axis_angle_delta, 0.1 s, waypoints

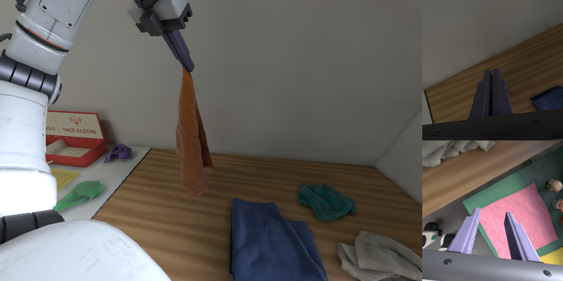R 433 -421 992, 8 3 -100, -12 -99 -4, 43. L 479 405 1349, 64 11 -76, 18 -98 0, 2. Base. Head 38 32. Camera 141 55 1384, 67 52 -53, 61 -79 0

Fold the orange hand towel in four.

right position: -0.1 -0.1 0.0; rotation: -0.04 -0.27 -0.96 0.5
left position: 0.0 0.0 0.2; rotation: 0.13 -0.10 -0.99 0.1; gripper: 0.0
base: 0.0 0.0 0.0
head: -0.8 0.3
